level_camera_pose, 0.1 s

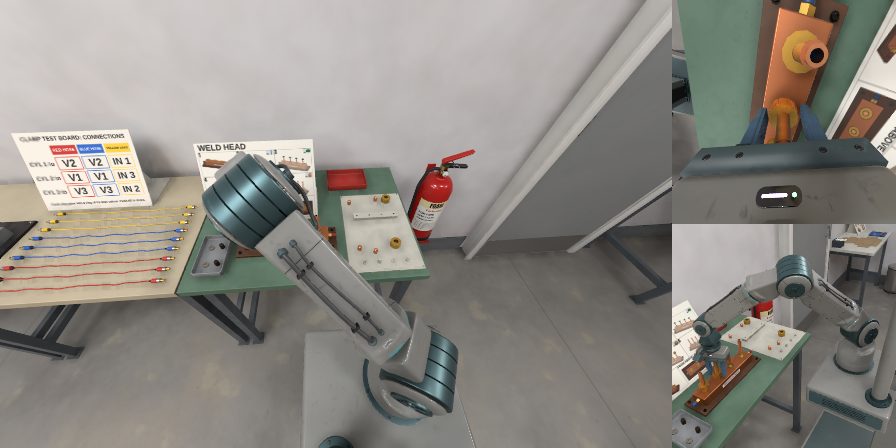R -214 607 487, 1 100 1, -39 -1 92, 45. Base. Head -2 50. Camera 678, 0 76 65, 100 0 0
R447652372501600501461499592045 B500500500 E500500

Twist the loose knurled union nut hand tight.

R447652372501600501497499600005 E501500
